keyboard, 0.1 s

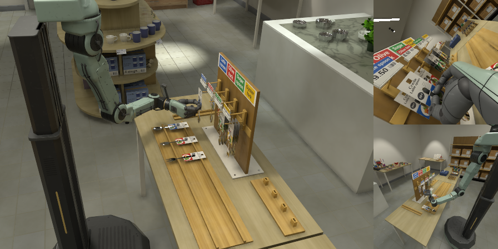R 94 993 1687, 96 -1 27, 27 6 -96, 0, tips 22 43 129, 25 67 130, 8 54 76, -14 51 68. Base. Camera 1201, 1 55 83, 100 -2 0

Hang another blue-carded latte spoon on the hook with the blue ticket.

> d8 f1 w3 i1 q1
